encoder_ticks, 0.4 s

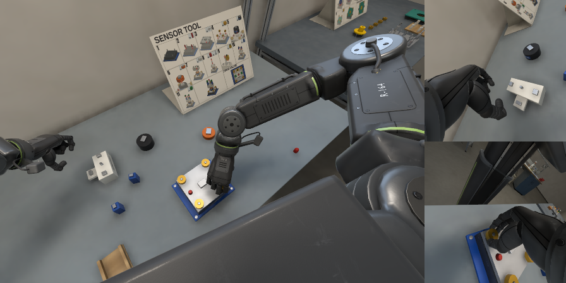R joints 89 51 -120 127 111 -55 -83, 271 -132 62, -1 -1 -100, -79 62 0, 18, tips 10 25 103, 20 56 106, 4 57 106, -10 49 102, -24 50 92. L joints 107 70 -125 118 63 -38 38, 491 257 132, 0 0 -100, -92 40 0, 20, tips 14 -17 90, 14 -62 92, 5 -36 62, -8 -34 55, -18 -32 50. Torso joints 745. Base. Head -23 57. Camera 116 -27 581, 50 -21 -84, -39 -92 0
3061,2631,681,3487,3310,1425,1105,18,10,25,103,20,56,106,4,57,106,-10,49,102,-24,50,92,3267,2840,628,3394,2765,1612,2480,20,14,-17,90,14,-62,92,5,-36,62,-8,-34,55,-18,-32,50,745,0,0,2048,1788,2699

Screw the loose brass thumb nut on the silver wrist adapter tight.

3059,2671,677,3508,3284,1481,1183,3,19,56,89,17,34,97,4,43,101,-10,48,102,-23,51,92,3266,2839,627,3391,2767,1613,2479,20,14,-16,91,15,-62,91,5,-36,62,-9,-34,55,-17,-32,49,745,0,0,2048,1788,2699
